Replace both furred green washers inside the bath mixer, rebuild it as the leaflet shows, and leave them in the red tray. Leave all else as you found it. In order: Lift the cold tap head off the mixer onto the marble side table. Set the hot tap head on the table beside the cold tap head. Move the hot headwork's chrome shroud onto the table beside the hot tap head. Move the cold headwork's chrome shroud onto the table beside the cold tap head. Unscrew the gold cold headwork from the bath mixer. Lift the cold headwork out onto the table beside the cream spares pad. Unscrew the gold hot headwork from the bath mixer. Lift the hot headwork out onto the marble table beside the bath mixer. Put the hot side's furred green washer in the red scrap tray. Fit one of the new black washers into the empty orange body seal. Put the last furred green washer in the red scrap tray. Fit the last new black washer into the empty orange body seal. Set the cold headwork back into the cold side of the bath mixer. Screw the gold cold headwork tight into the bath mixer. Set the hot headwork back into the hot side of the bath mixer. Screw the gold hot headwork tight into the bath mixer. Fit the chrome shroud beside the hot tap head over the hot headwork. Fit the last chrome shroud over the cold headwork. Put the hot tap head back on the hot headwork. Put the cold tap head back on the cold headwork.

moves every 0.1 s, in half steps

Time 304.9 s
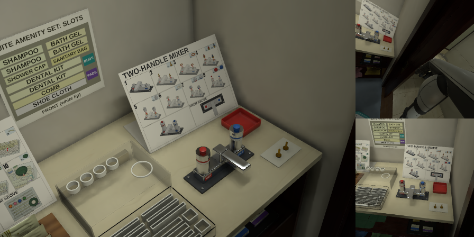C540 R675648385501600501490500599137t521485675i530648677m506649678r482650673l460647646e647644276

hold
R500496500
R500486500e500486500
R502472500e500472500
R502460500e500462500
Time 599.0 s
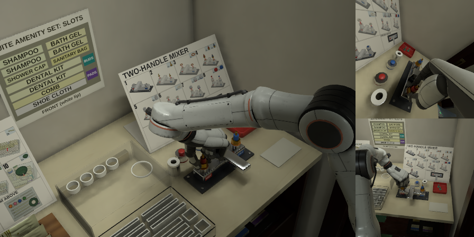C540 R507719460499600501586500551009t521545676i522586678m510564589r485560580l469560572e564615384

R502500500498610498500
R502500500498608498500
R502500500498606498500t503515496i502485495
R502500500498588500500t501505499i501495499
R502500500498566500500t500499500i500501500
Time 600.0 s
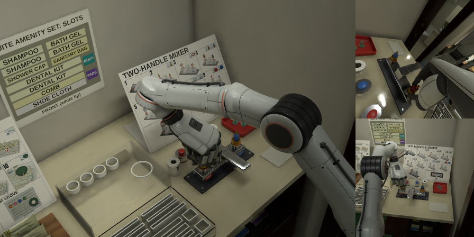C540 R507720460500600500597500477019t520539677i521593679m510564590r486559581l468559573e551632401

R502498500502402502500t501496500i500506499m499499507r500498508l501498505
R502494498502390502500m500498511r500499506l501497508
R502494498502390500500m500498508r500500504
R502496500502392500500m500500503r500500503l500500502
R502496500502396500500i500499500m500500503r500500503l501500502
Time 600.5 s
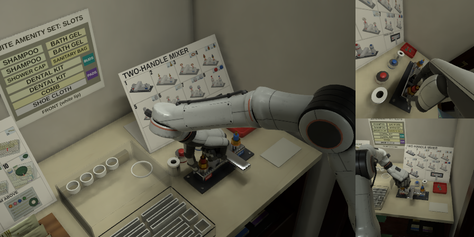C540 R507720460500600500571500570023t521536677i521597678m509562601r486557590l469557581e564615384

R502494498500396502500r500500503
R502496498500398502500m500500503r500500503
R504496498502406504500m499500502l500499502
R504496498502414504500r500500502
R502496498500422504500
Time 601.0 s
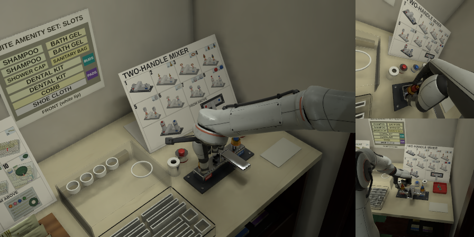C540 R507720460501600499489501599022t521536677i522597678m509562605r486557594l469555585e585606372

R502496500500440504500l501500500
R502494502500460504500
R502496500500468504500
R502496500500470502500
R504498500500470502500
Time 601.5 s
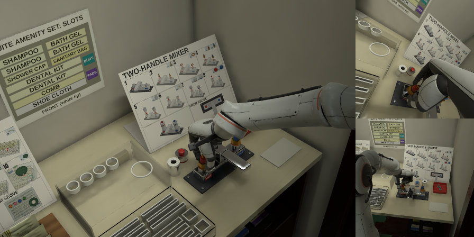C540 R507719460501600499454501589022t521536677i522597678m509562605r486557594l470555585e591605370

R502498502500468502500
R502498502500468502500
R502496502500470502500
R502498502500472502500
R502498500498472502500
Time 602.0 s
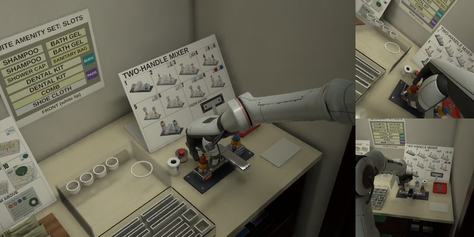C540 R507719460501600500430500571022t521536677i522597678m509562605r486557594l470555585e592604371

R502500500498472502500
R502498500498470502500
R500498500498470502500
R500498500498472502500
R502498498498464502500
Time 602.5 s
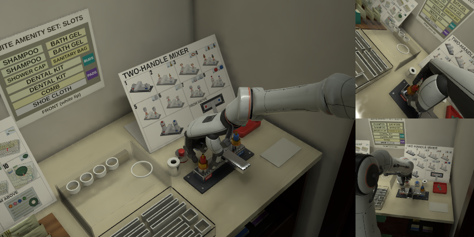C540 R507719460501600499413501549022t521536677i522597678m509562605r486557594l470555585e591605375

R502498500498454502500
R500498500498448502500
R500498500498448502500t500501500i499500500
R500498500498438500500
R502500500498422500500t500506499i500495499m500500499r500500499l500500499
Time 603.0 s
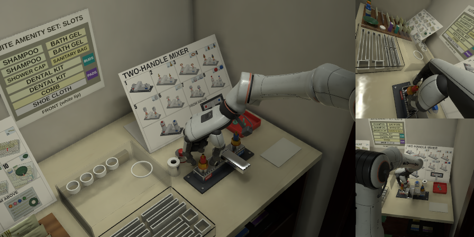C540 R507719460501600501400501496021t521537677i521597678m509562605r486557594l470555585e587608385

R502500500498416500500t500503500i500497500m500500501r499500500l500500499
R502500500496426500500t500504500i500496500m500500501l500500501
R502500500496444498500t500503500i500497500l500500501
R502500500496470498500t500504500i500496500
Rt500503500i501496500
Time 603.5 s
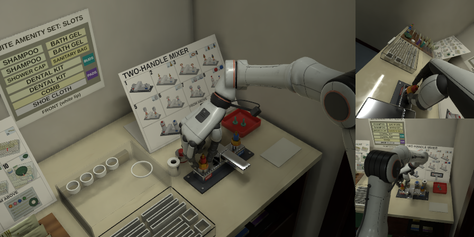C540 R507719460500600500415500447012t521543677i522592678m509561605r485557594l469555585e580616399

Rt500499500i501496500
Rt500498500i500496500
Ri500496500
Rt500502499i499498499r501500500l501500499
Rt501510498i501492497m500500497r501501497l501500497
Rt502517496i502485495m500499495r500500496l501501496
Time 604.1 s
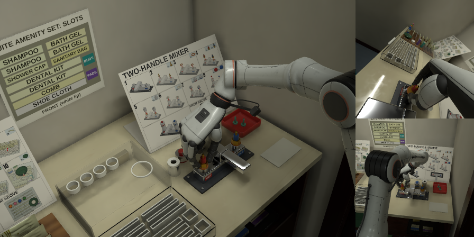C540 R507719460501600499415500448009t521544676i522587677m509562604r486557592l470556583e579616399

Rm500500495r500500496l501501496
Rt501515496i502485496m500500495r500500496l501501496
Rt501516496i502484495m500500495r500500496l501501497
Rm500500496r500501496l500501497
Rt502517495m500500496r500501496l500501497
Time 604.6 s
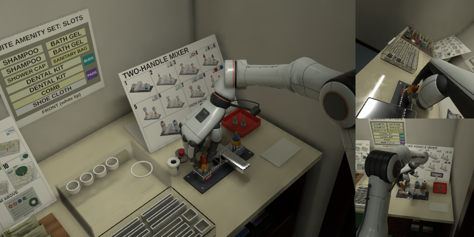C540 R507719460501600499415500448008t521545676i522587678m509562596r486558585l470558577e579616399

R502498498500506500500i503483494m500500496r500501496l500501497
R502498498500528500500m500500496r499501496l500501497
R502498498500552500500t502518494i502482494m500501496l500501497
R504498498502572500500r499502498
R504498498502586500500m500502498r500502498
